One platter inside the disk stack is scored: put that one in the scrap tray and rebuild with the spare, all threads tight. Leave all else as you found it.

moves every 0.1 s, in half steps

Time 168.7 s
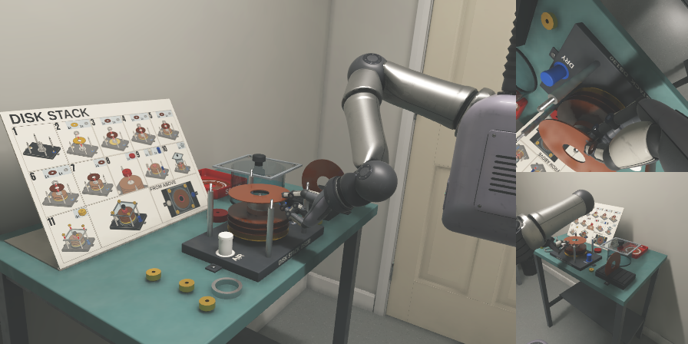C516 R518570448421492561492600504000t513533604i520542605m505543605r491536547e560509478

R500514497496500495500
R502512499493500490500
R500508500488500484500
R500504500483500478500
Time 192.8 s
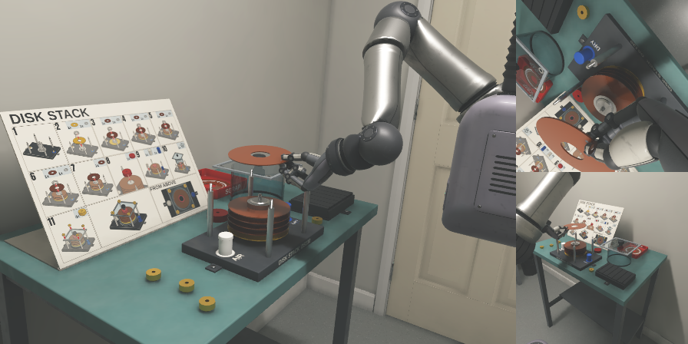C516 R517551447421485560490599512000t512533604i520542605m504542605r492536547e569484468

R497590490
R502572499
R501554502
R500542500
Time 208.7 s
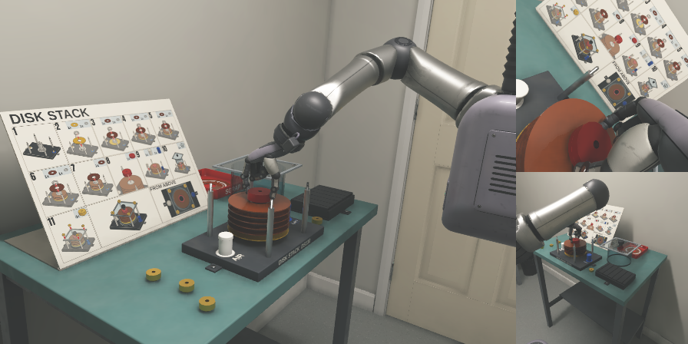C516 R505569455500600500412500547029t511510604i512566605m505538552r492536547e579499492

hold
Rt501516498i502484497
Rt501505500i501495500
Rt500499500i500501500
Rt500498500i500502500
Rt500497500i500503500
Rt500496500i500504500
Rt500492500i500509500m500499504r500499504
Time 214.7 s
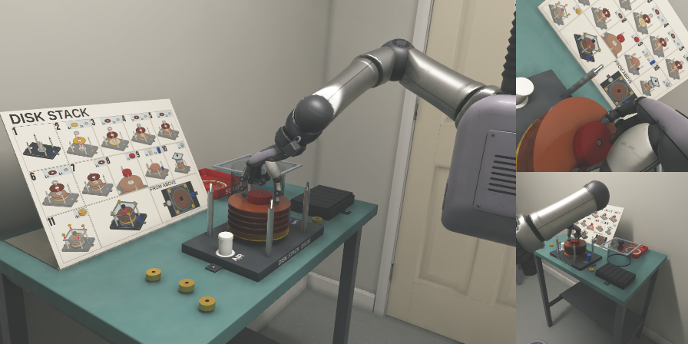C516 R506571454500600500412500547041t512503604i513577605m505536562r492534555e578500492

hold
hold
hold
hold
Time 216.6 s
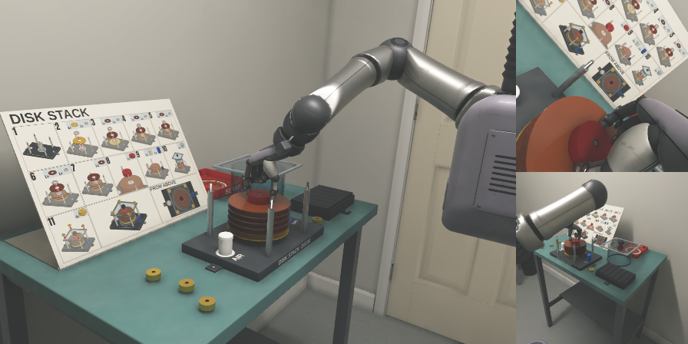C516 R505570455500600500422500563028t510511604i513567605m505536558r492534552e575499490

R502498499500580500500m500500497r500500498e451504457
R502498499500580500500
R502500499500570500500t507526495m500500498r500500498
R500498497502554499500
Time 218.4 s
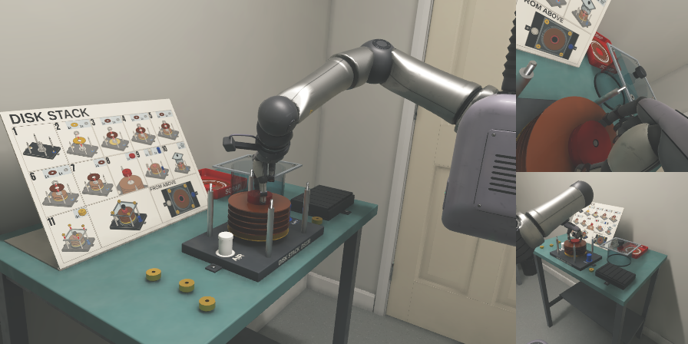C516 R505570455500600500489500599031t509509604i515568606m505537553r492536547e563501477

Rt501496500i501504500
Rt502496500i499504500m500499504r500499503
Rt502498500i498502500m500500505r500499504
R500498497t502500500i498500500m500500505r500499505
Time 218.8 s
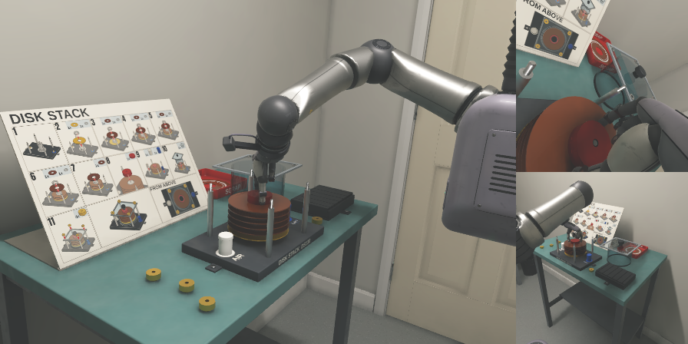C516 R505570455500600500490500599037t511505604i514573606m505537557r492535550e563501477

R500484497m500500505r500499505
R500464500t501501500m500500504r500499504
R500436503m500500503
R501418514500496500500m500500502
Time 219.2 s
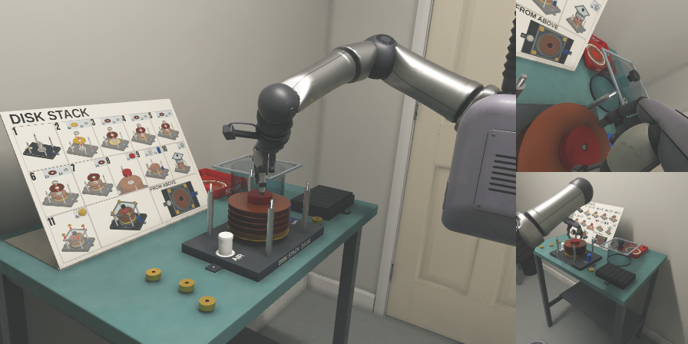C516 R505563455500600500490500599036t512506604i513572606m505537561r492534555e564499477

R501428554500488500500
R501452602500478500500
R499478636500470500500
R500490650500466500500
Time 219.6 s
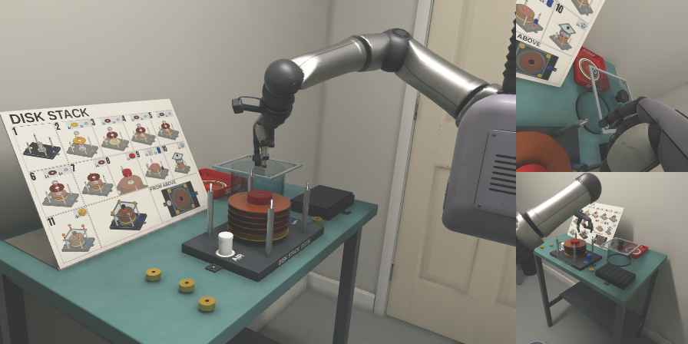C516 R505555473500600499476501597036t512506604i513572606m505537562r492534555e574495486

R500496650501466502500
R501498649501466502500e575528564
R500498647501466502500e569534556
R500498647500468500500
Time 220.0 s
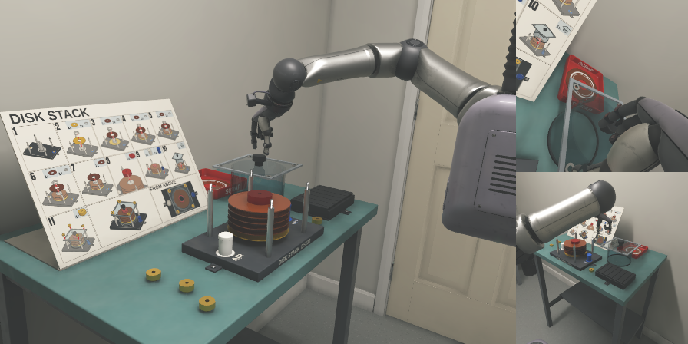C516 R504555496500600499459501591036t512506604i513572606m505537562r492534555e587499497

R500500640503470500500
R500506624503472500500
R501520584503480500500
R499528546
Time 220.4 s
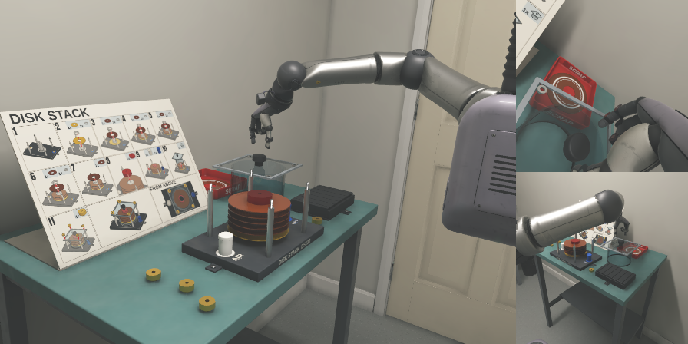C516 R504557520500600500443500582036t512506604i513572606m505537562r492534555e594505503

R500524513500496500500
hold
hold
hold
hold
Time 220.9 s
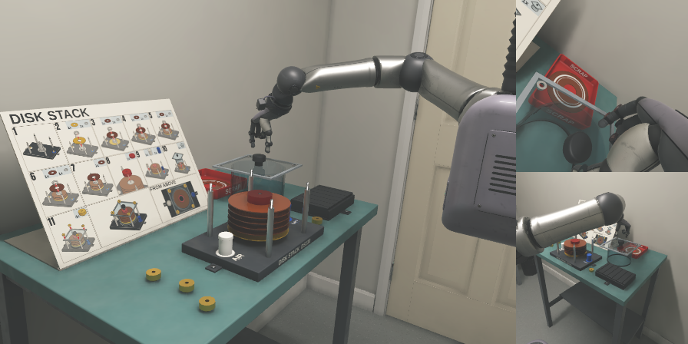C516 R504559521500600500442500582036t512506604i513572606m505537562r492534555e594506503

hold
hold
R499498496
hold
R499498496
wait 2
R500512497t500506500i499497499
R499526498
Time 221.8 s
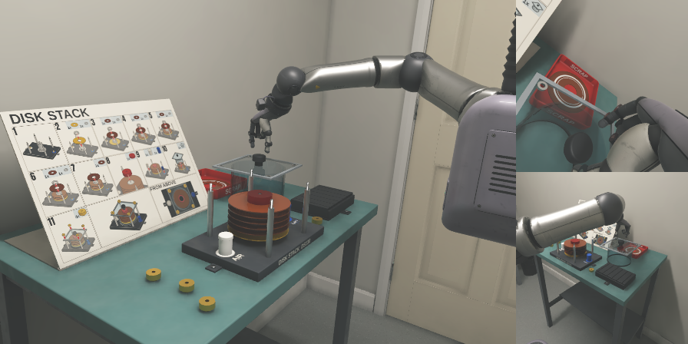C516 R504560521500600500442500582035t512507604i513572606m505537562r492534555e594506503

R499536498i499496500
R499534498t500503500i500496500
R500522497t501510499i501489499m500500498r500500499
Rt500504500i501495500m500499500r500500501
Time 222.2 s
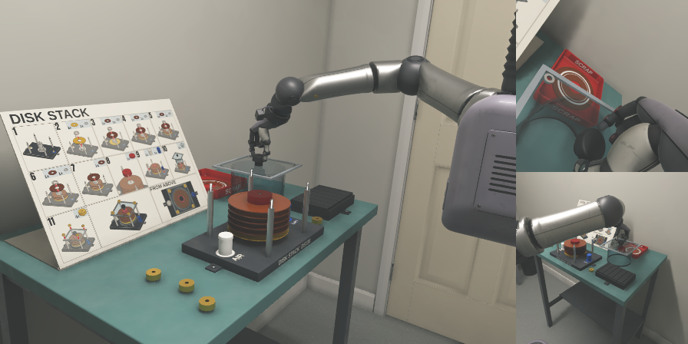C516 R504566521500600499442500582025t513513604i513565605m505537562r492534555e593508504

Rt500498500i500501500m500500501
Ri500505501m500500501r500500501
hold
Rt500504500i500496500
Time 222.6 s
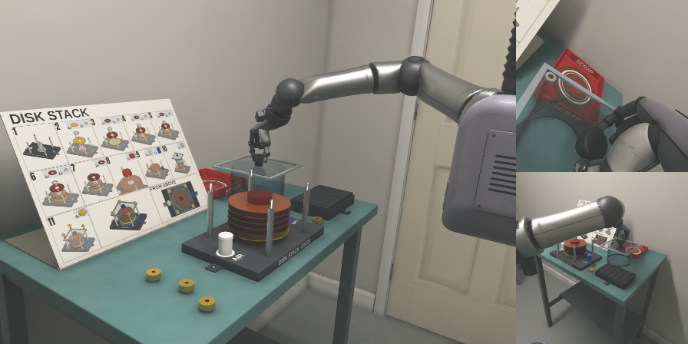C516 R504566521500600500442500582027t513512604i513566605m505537562r492534556e593509504

R500498497
hold
Rt500504500i500495500
Rt500504500i499500500
Rt499500500i500499500
Rt500508498i501490498m500500499r500500499
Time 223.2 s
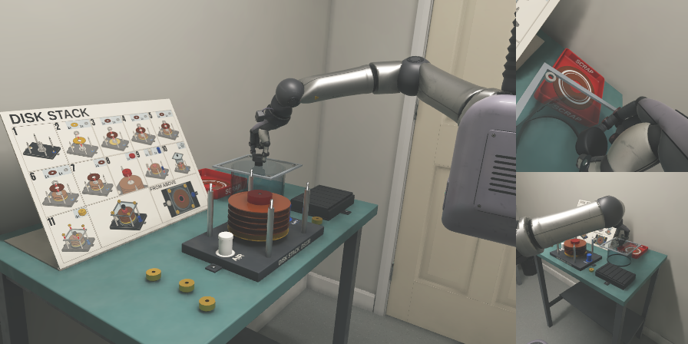C516 R504566521500600500442500582019t512518604i513562605m505537562r492534556e593509504

Rt501517496i502481495m500500497r500500497
R500496497t502523493i503476492
R500482497m500500497
R500462497t502524493i504477493m500500497r500500498
R500430497r500500498
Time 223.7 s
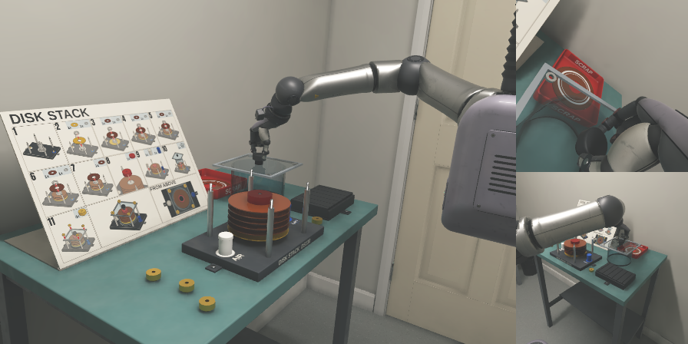C516 R504564521500600500442501582017t513519604i512560605m505537558r492534553e593508504

R500404497m500500497r500500498
R502380496r500500498
R500368493
R500366480m500500498r500500498e498460481
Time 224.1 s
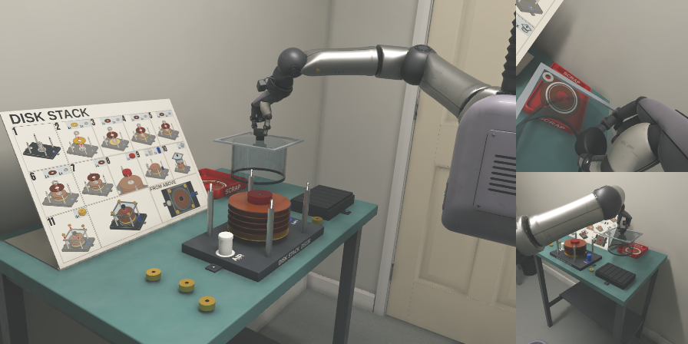C516 R504546521500600499443500582016t512519604i513560605m505537556r492534550e594501501

R501376462
R502402429
R502432399503502500500t503523493m500501498r500501498
R502462376
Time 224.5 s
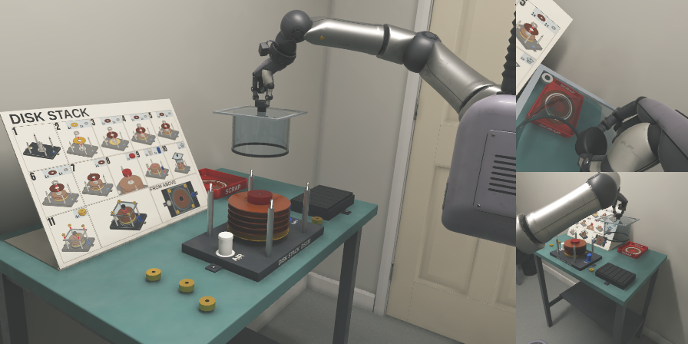C516 R504528511500600500443500582017t512519604i513560605m505537554r492534549e593494497

R504482368
R502492366500502500500
R504496365499504498500r500501500
R503496363
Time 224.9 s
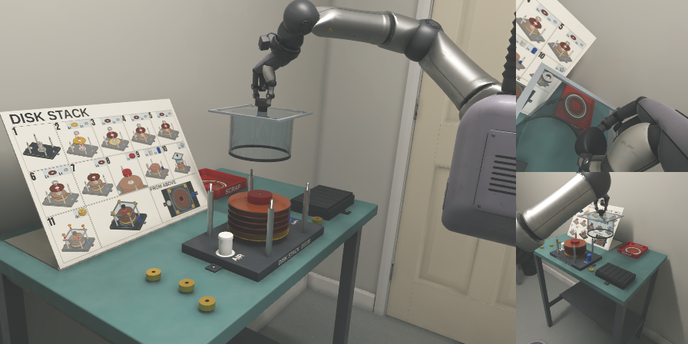C516 R505526488500600500444499583017t513519604i513560605m505538552r492535547e591488492

R503496363
R501496364500502500500
R503500370
R504520395500502500500
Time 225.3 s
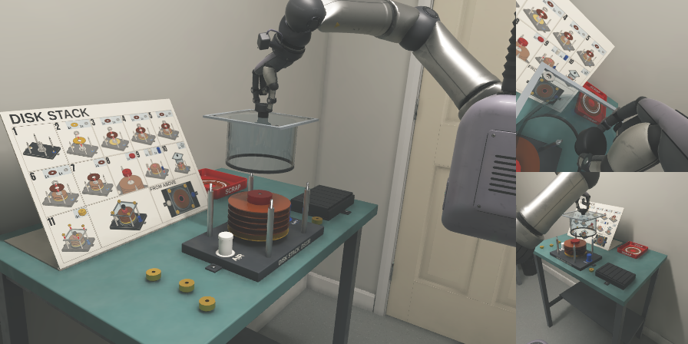C516 R505526464500600501445500584017t513519604i513560605m505538552r492536547e584483484

R501544424
R502562459
R500568483
R502568496
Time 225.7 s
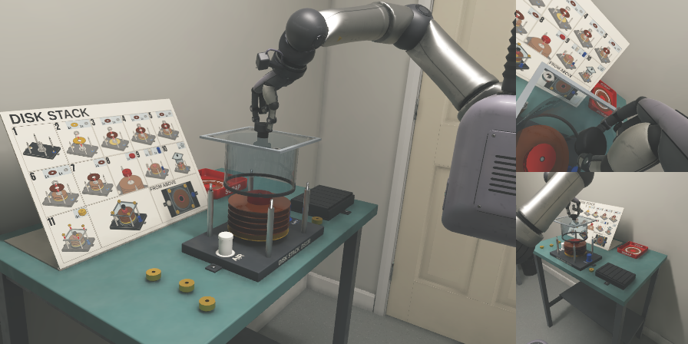C516 R505536455500600501446500584017t513519604i513560605m505538552r492536547e579484480

R502568499e482528513
R502568499
R500568497
R500560497t504524492r500501499
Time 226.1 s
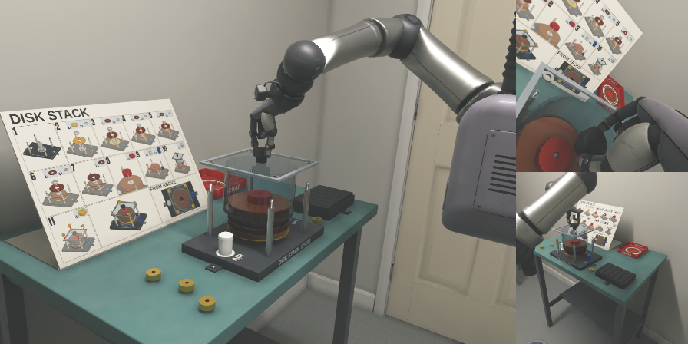C516 R505548455500600500446500584017t513519604i513560605m505538552r492536547e576489482

R500548497
R502528499
hold
hold
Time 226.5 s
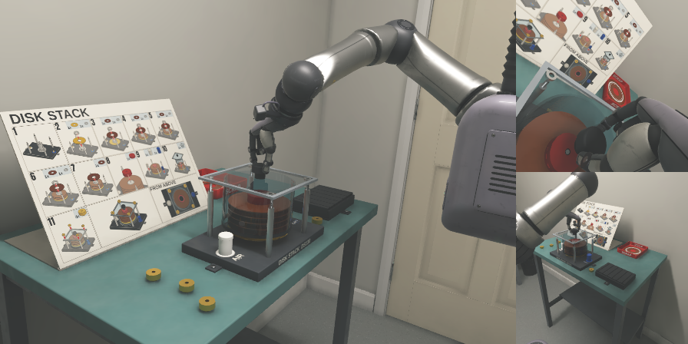C516 R505555455500600500446500584017t514519604i513560605m505538552r492536546e574491483

hold
Rt502523493
hold
hold
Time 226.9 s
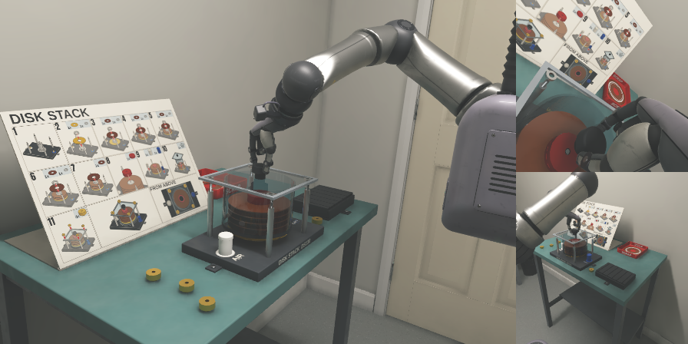C516 R505555455500600500446500584017t514519604i513560605m505538552r492536546e574491483

R503498498
R503500498500498500500
hold
hold
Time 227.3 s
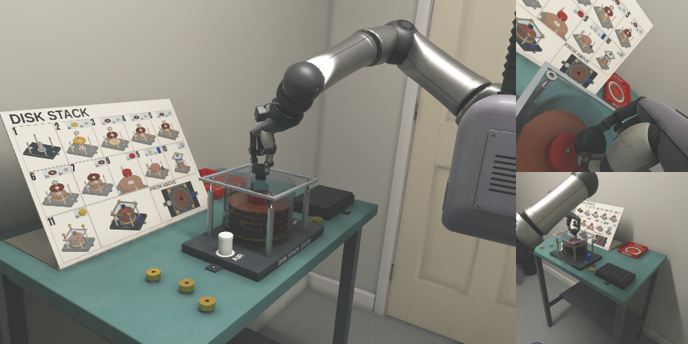C516 R505556455500600500445500584017t514519604i513560605m505538552r492536546e574491483

hold
hold
hold
R500498497502500499500
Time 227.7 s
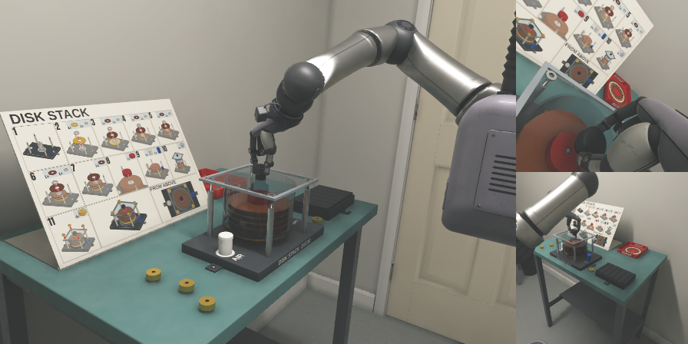C516 R505556455500600500445500584017t514519604i513560605m505538552r492536546e574491483

R500500497t501523493
R500502497
R502502499
R502504499
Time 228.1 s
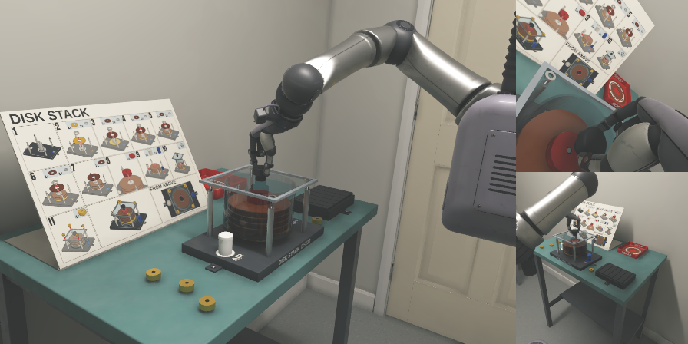C516 R505556455501600501445500584017t514519604i513560605m505538552r492536546e574491483

R502506499
R502508499
R500508497
R500510497
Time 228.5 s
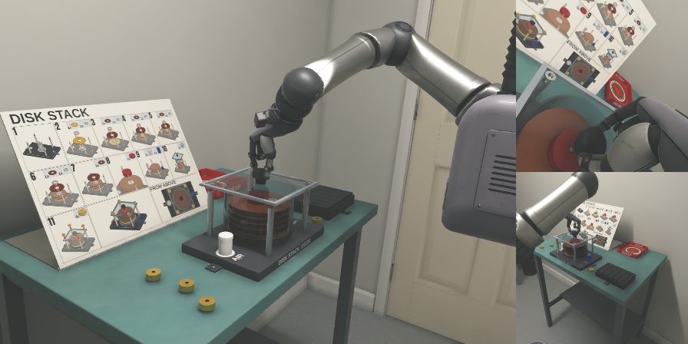C516 R505558455501600501445500584017t514519604i513560605m505538552r492536546e573492483

R500510497
R502508499
R502508499
R500506497
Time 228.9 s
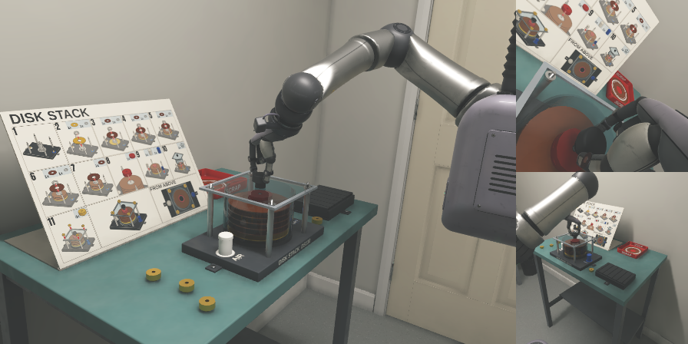C516 R505560455501600501445500584017t514519604i513560605m505538552r492536546e573493483

R500504497
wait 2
R500500497t500512497i501488497
Rt500499500i500499500
Rt500498500i500501500
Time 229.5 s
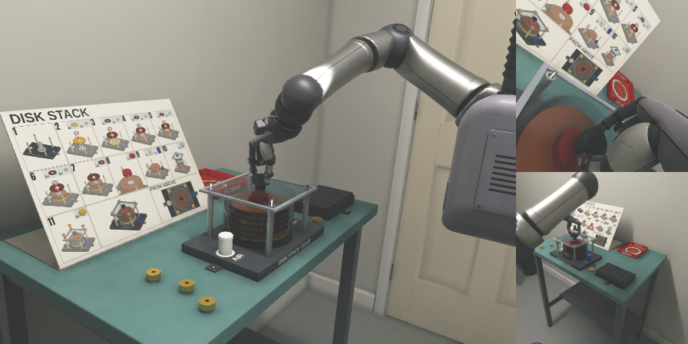C516 R505561455501600501445500584019t513518604i513561606m505538552r492536546e572493483

R502500499t500497500i500502500
Rt500497500i500503500
Rt500495500i500504500m500499502r500499502
Rt500497500m500499506r500499504
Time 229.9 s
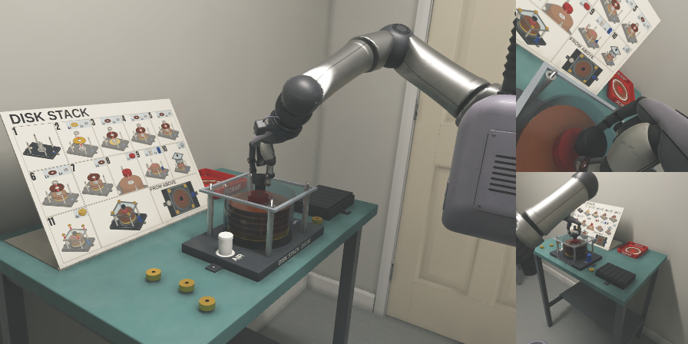C516 R505561455501600501445500584023t513515604i513564606m505537553r492536547e572493483

Ri500501500m500499507r500499504
R500490497m500499506r500499505
R500474497m500500504r500499504
R493460490500494500500t499500500m500500503r500499504
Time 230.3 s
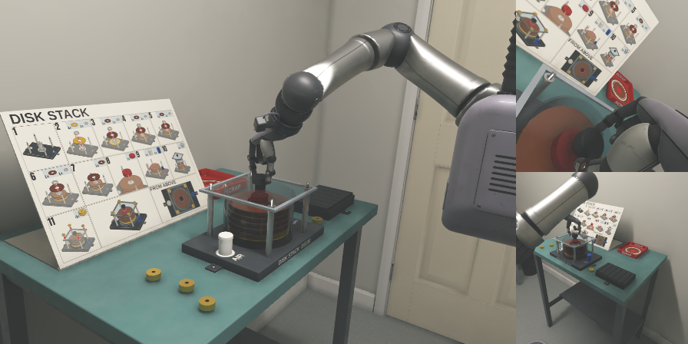C516 R505559455501600501445500583025t513513604i513565606m505536561r492534553e573492483

R479454478500484500500r500499503
R454470455500468500500
R425502426500448500500
R403532407500434500500
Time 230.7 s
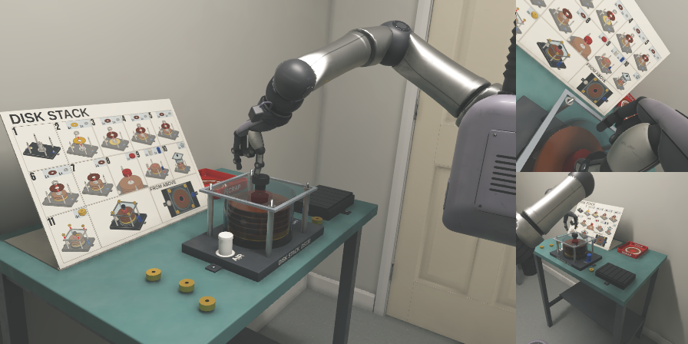C516 R496556446501600501428500569025t512513604i513565606m505536562r492534555e570492479

R393544397498428501500
R392548399500426503500
R393548397500426503500
R395552399500426503500
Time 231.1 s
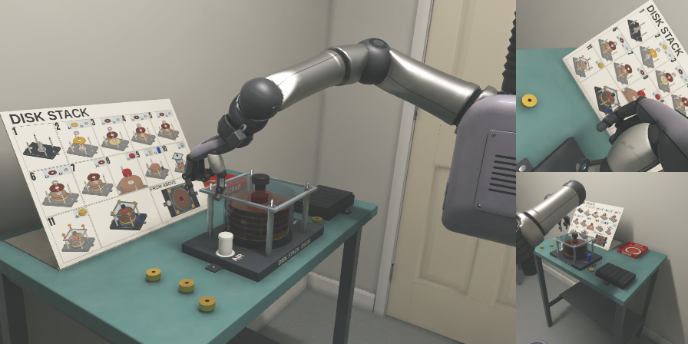C516 R480563430501600501407501536025t512513604i513565606m505536562r492534555e558501470

R395556399498426501500
R409572411498436501500
R430592433500450503500
R459596458500470503500
